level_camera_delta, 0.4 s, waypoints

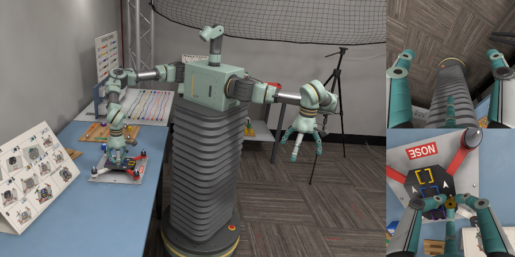R -321 735 1192, 0 100 1, -67 1 -75, 19, tips 0 -17 146, 15 9 146, -16 9 147. L 452 506 982, 0 100 0, -53 0 -85, 142, tips 0 82 147, 71 -41 147, -71 -41 147. Base. Camera 810, 3 41 91, 100 -6 0

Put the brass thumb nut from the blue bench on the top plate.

R500509500500500500485t500508497i489495495m511493494 L500500500 B500500500
